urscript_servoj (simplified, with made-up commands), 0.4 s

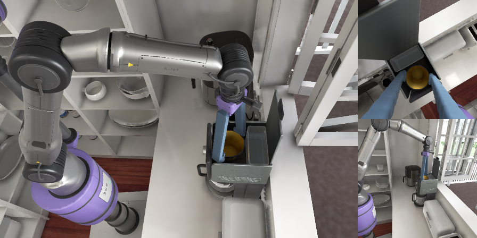R joints -3 26 85 0 69 45, 736 33 424, 0 0 -100, -68 -74 0, 107. Torso joints 357. Camera 661 -415 1325, -11 53 -84, 99 -1 -13
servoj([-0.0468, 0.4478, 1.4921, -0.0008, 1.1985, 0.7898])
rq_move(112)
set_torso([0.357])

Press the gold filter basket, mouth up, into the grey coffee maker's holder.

servoj([-0.0475, 0.4488, 1.4897, -0.0007, 1.2010, 0.7906])
rq_move(91)
